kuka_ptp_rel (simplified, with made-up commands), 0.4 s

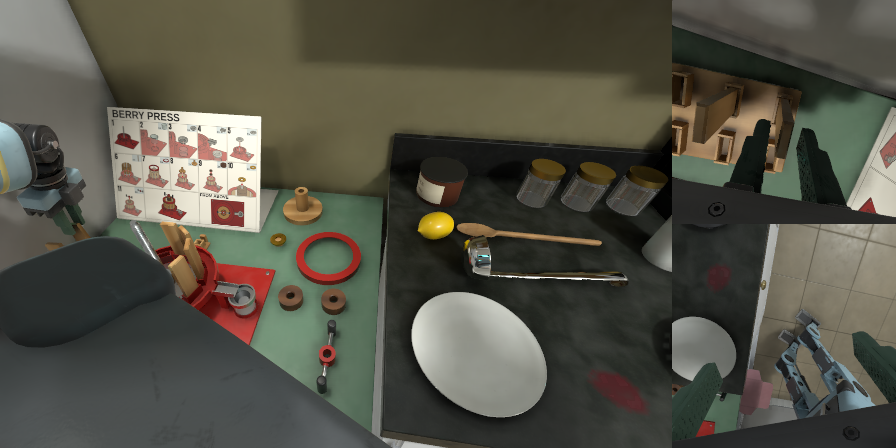R joints 130 57 -75 114 -60 115 -74, 349 -276 1261, 0 0 -100, -64 -76 -1, 110. L joints 31 88 -37 48 -86 72 -100, 242 833 919, -8 13 -99, 87 50 0, 24. Torso joints 487. Base. Head 33 43. Camera 123 45 1415, 61 40 -68, 54 -84 0

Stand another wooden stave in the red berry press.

R: PTP_REL {A1 0.00, A2 -0.05, A3 -0.01, A4 -0.02, A5 0.00, A6 -0.01, A7 0.03}
L: PTP_REL {A1 0.30, A2 -0.21, A3 0.21, A4 -0.30, A5 -0.40, A6 0.39, A7 0.34}
L: GRIP(0.0)
